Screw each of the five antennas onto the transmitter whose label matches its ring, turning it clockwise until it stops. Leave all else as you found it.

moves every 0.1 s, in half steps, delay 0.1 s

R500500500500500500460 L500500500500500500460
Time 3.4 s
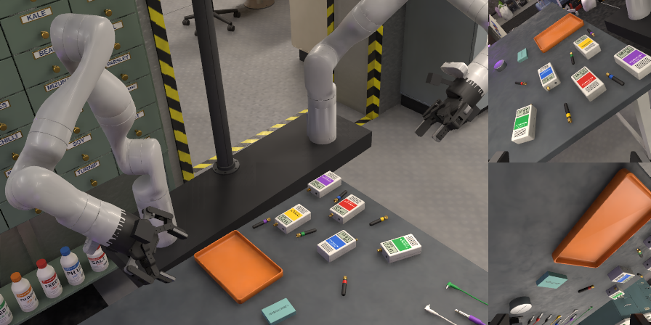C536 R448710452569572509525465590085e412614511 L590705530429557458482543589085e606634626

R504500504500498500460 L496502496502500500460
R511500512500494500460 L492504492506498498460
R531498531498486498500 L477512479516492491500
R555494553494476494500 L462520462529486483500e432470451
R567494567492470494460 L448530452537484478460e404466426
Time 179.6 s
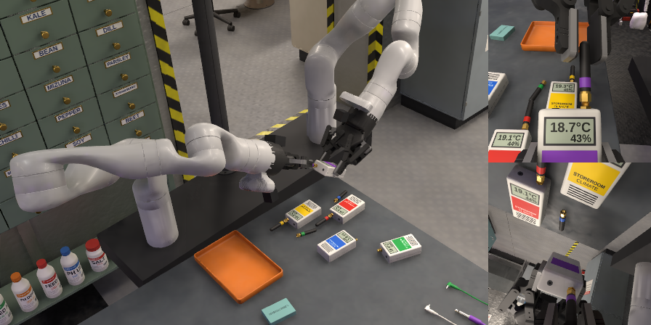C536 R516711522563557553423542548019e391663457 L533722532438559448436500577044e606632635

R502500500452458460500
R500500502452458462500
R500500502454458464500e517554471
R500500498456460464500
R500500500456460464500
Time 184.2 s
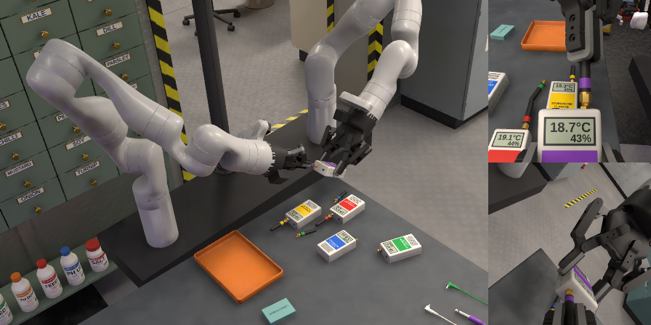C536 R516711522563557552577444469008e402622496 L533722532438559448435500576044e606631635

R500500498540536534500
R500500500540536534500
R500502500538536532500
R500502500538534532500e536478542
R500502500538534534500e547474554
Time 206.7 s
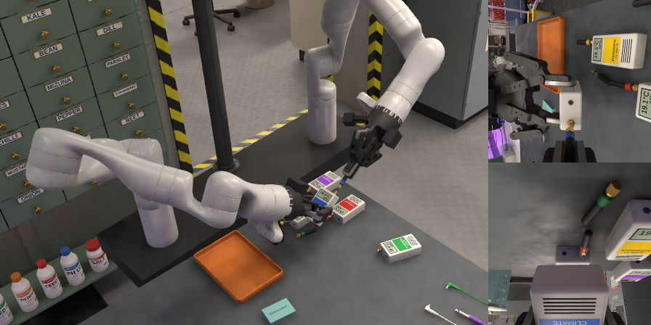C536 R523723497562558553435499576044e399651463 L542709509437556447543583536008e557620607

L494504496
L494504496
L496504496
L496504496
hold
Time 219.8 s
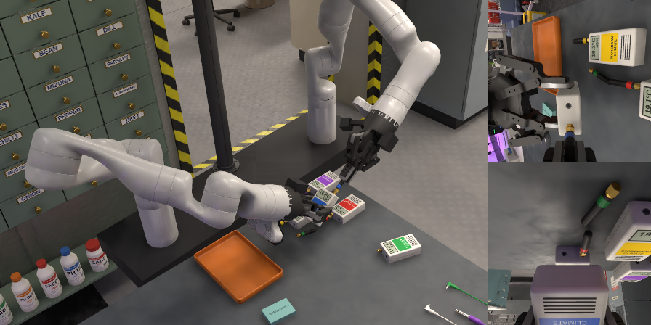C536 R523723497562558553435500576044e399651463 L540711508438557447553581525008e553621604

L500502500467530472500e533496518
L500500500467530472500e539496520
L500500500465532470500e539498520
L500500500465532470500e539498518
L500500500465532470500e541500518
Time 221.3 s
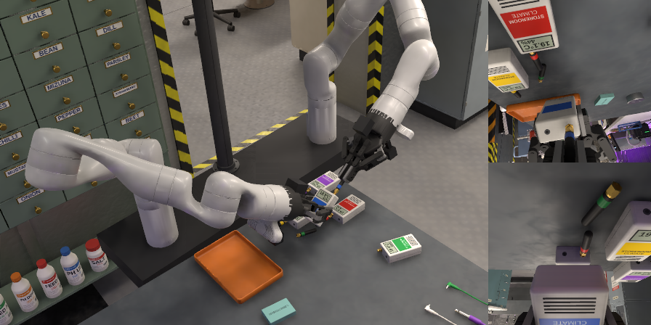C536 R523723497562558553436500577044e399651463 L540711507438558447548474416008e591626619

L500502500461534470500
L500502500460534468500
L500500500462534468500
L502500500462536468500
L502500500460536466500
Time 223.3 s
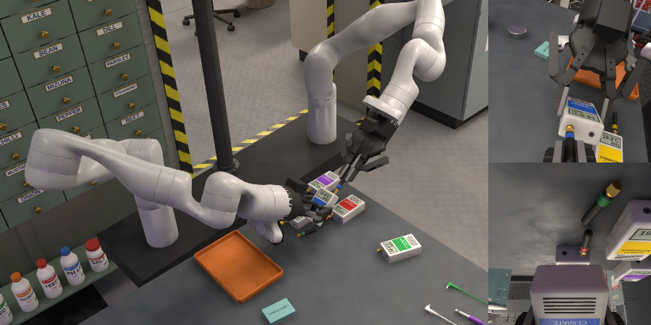C536 R523722497563557553436500576044e399651463 L540711508438558447427483566008e618648622

L500498500454542462500
L500498500454542462500
L500500500454542462500
L500500500454542462500
L500500500456540464500
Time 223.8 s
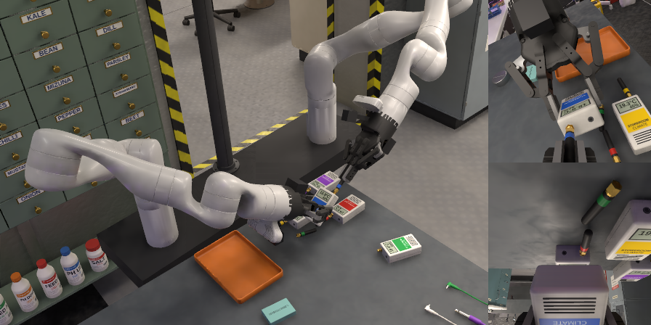C536 R523722497562557553435500576044e399651463 L540711508438558447470545584008e625658620

L500500500458538464500
L500500500456540464500
L500500500458540466500
L500500500458538466500
L500500500458538466500
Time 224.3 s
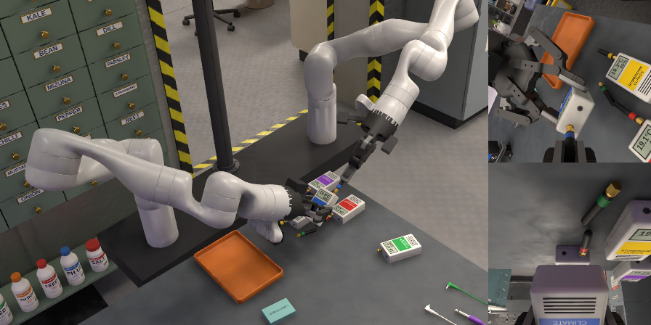C536 R523722497562558553435500576044e399651463 L540711507438557447521578560008e630668617

L500500500462534468500
L500500500467530472500
L500498500477520481500
hold
L500500500498502500500
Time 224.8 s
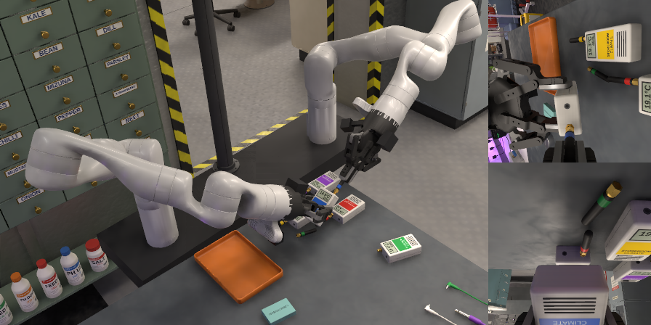C536 R523723497562558553435500576044e399651463 L540711507438557446552581527008e632674616

hold
hold
L500498502500500500511
hold
hold
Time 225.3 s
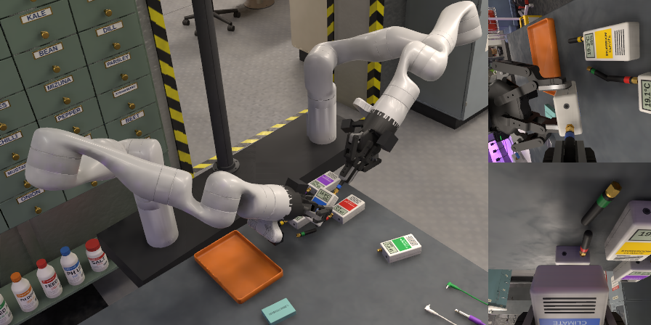C536 R523722497562558553435500576044e399651463 L540711507438557447553581525008e632674616

L500500500
hold
hold
hold
L500500500510490510500
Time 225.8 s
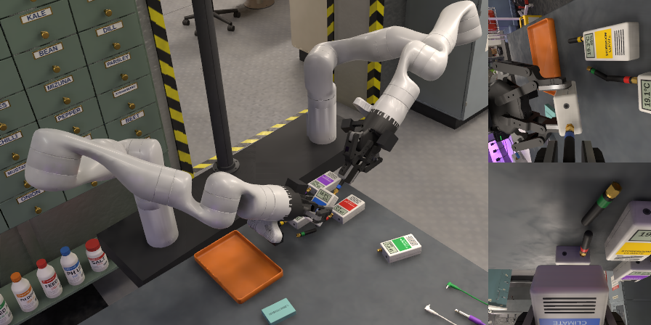C536 R523723497562558553435500576044e399651463 L540711507438557447553581525019e632675616

L500500500525478521500
L500500500533470528500
L500500500538466532500
L500500502540464534500
L500498500540462534500
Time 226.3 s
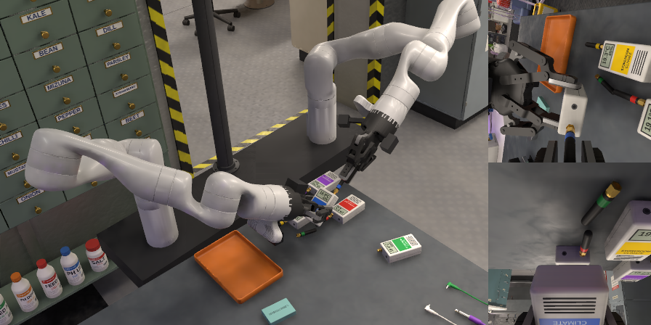C536 R523723497562558553435500576044e399651463 L539711507438557447523578558019e629667618

L500500500542462534500
L502500500542462536500
L502500500542460538500
L500500500544460538500
L498500500544460538500
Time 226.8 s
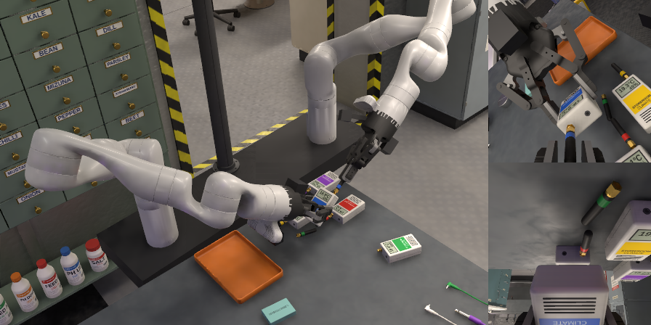C536 R523723497562558553435500576044e399651463 L540711507438557446472547583019e625657620

L500500500544460536500
L500500502546458538500
L500500500546458540500
L500500500546458540500
L500500500546458540500
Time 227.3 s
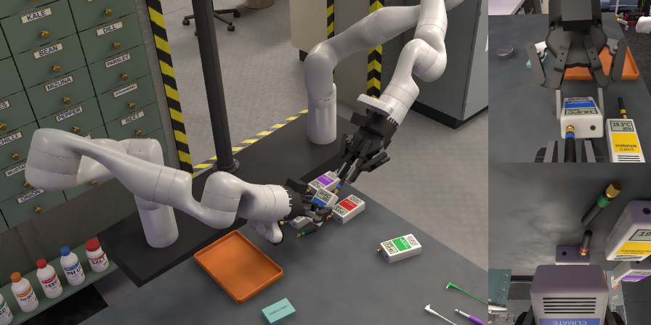C536 R523723497562558553435500576044e399651463 L540711508438557447431492572019e618648622

L498500500546458540500
L500502500546456540500
L500500500548456540500
L500500500548458540500
L502498500546458538500
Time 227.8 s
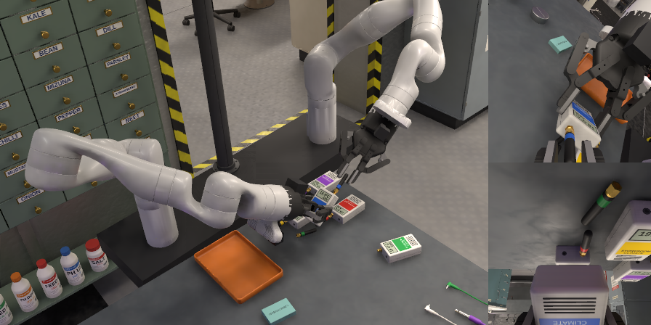C536 R523723497562558553435500576044e399651463 L540711507438557447424439523019e611640622

L500500500546458538500
L498500500544460538500e478482499
L500500500542460536500e480484499
L500500502544462536500
L498500500542462536500
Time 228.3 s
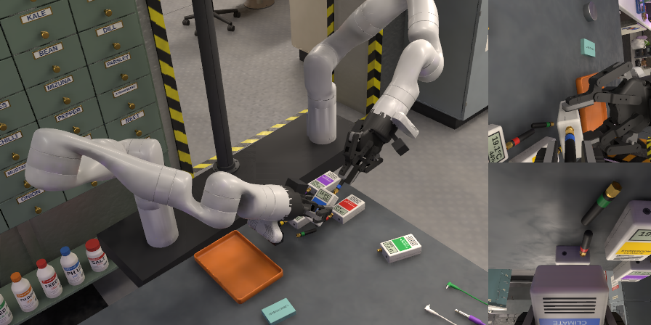C536 R523723497562558553435500576044e399651463 L540711508438557446454418466019e604634621

L502500498542462534500
L500500502542462534500
L500500500540464534500
L502502500538464534500e470482493
L500500498538466532500e468482494
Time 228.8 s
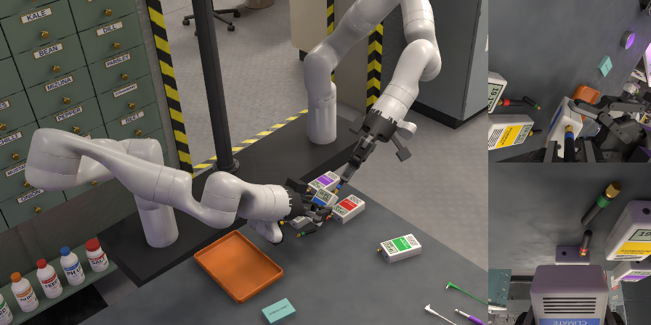C536 R523723497562558553435500576044e399651463 L540711507438557446502433426019e596629620

L498498500537466530500e474486495
L500500500537466530500e478488495
L500500502538466532500e470486493
L498500500538466532500e453480488
L500500500540466532500e443478483
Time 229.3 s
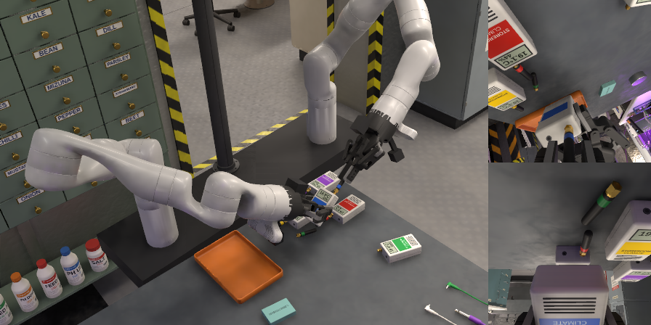C536 R523723497562558553435500576044e399651463 L540711508438557446545470416019e587625618

L500500500540464534500e441480481
L502500500540464534500e443484483
L500500500540466532500e447488480
L500498498537466530500e449490482
L500500500535466530500e453492482
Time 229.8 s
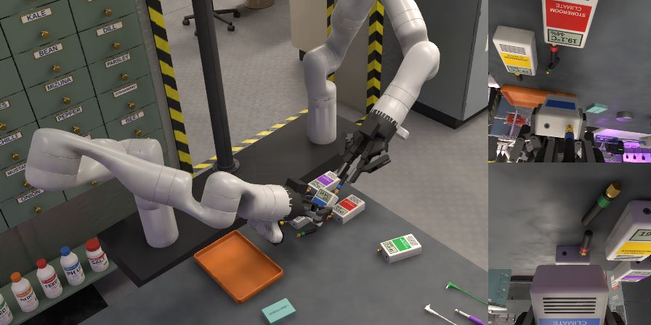C536 R523723497562558553435500576044e399651463 L540710508438557447573520435019e572620613

L498502500535466530500e455496482
L498502500535468530500e457498480
L500502500535470530500e459500480
L502500500535468528500e461500482
L498500498535468528500e461502482
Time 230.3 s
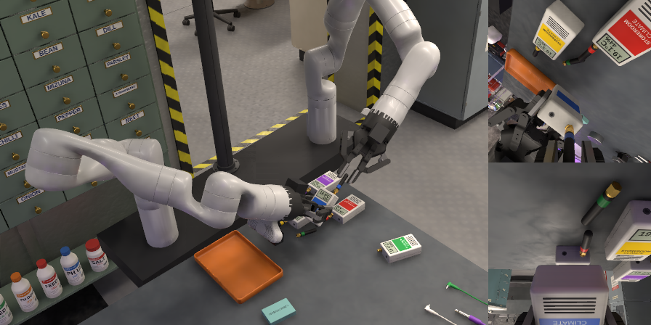C536 R523723497562558553435500576044e399651463 L540711508438557446577559474019e560620608

L498502500533470528500e463504480
L500502500533470528500e465506480
L500500500533470530500e465506480
L498500500533470528500e471506481
L500502500533470526500e484504491
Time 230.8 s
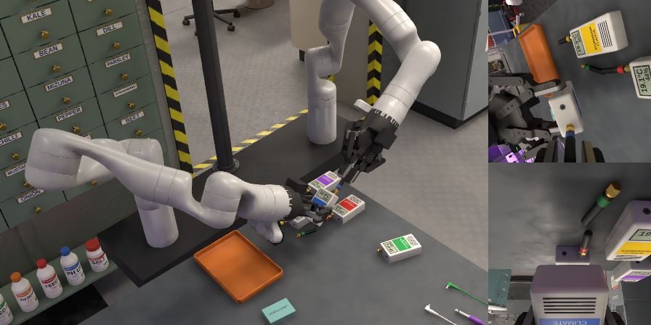C536 R523723497562558553435500576044e399651463 L540710508438557447558580518019e550621603

L500500498523478521500
L500502498510490510500
hold
hold
L500498502500500500481
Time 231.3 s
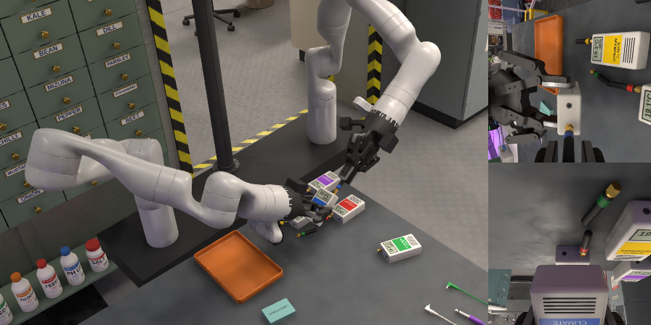C536 R523723497562558553435500576044e399651463 L540711507438557447544582537019e550621602

hold
hold
hold
hold
hold
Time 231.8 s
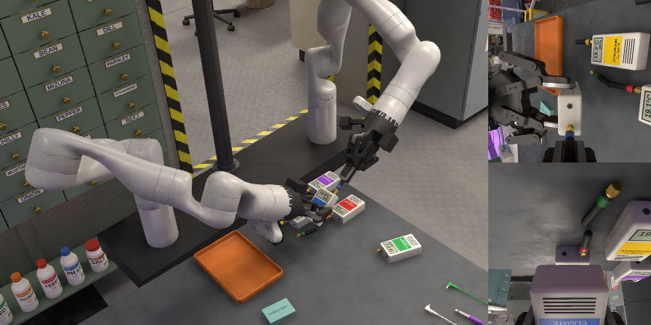C536 R523723497562558553435500576044e399651463 L540711508438558447544582537008e550621602

L500500500492508494500
L500500500479520483500
L500500500469528475500
L500500500467530472500e523496513
L500500500467530472500e537494522
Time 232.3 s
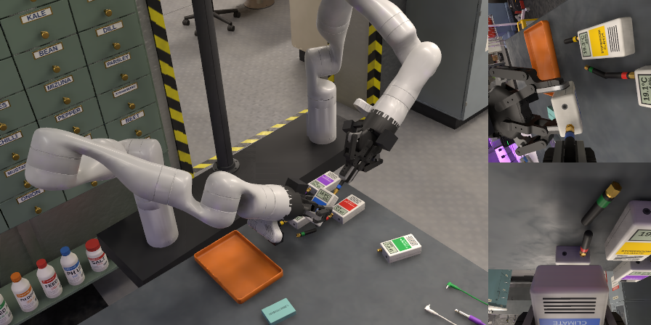C536 R523723497562558553435500576044e399651463 L540711508438557447562577510008e552621604

L500500500467530472500e539494522
L500502500467530472500e539496520
L500500500465532472500e539498518
L500500500465532470500e539500518
L500500500465530470500e539500518
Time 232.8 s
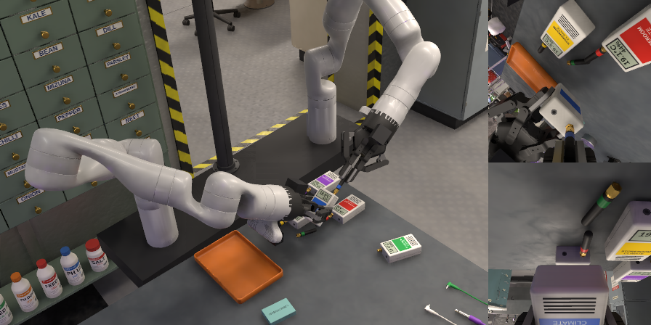C536 R523723497562558553436500576044e399651463 L540711507438557447577556470008e561620608

L500500500465532470500e541502518
L500502500465532470500e545506518
L500502500465532470500e547508518
L502502500463534470500e549510518
L502500500460536468500e553512518
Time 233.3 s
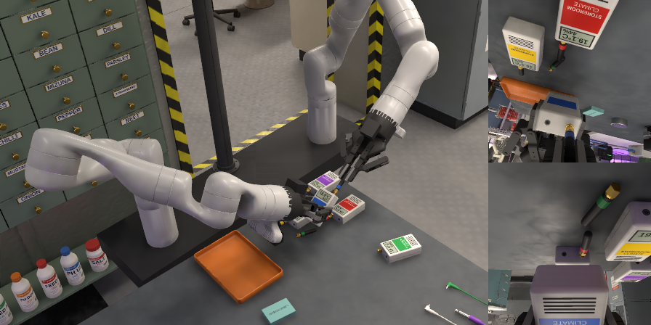C536 R523723497562558553435500576044e399651463 L539711508438557447570511429008e576621614

L500500500460536466500e557516519
L500500500460536466500e559520519
L500502500460534468500e561524517
L502500500463534470500e553524514
L502500500463534470500
